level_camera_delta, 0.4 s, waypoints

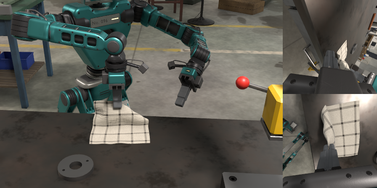R -79 530 947, 0 100 -2, 7 -2 -100, 2. L 139 568 1020, -40 63 -66, -33 -78 -54, 0. Camera 619, 0 46 89, 100 0 0

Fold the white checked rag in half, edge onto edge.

R497528554465500498498 L500500500500500500501
